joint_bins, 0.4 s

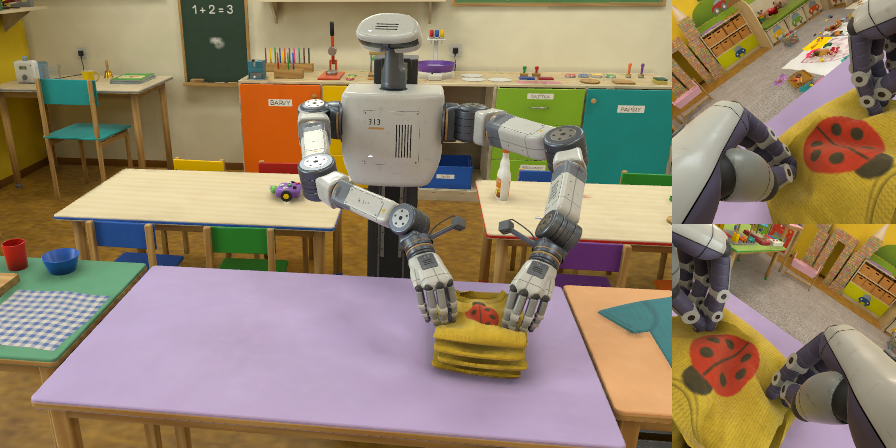R joints 77 -7 -83 43 42 -39 56, 752 157 88, 22 27 -94, 94 22 28, 0, tips 14 59 118, 23 47 123, 3 48 124, -13 47 122, -28 48 110. L joints 91 41 -113 58 138 -23 -28, 765 274 90, 19 -28 -94, -91 31 -28, 0, tips 14 -48 123, 18 -55 126, 5 -48 125, -13 -47 121, -28 -49 109. Torso joints 578. Camera 1933 89 752, -92 -13 -37, -13 99 -1

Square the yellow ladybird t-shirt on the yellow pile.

127 126 128 124 129 130 126 1 128 128 128 128 128 128 128 128 128 128 128 128 128 128 128 126 127 130 125 129 127 126 0 128 128 128 128 128 128 128 128 128 128 128 128 128 128 128 128
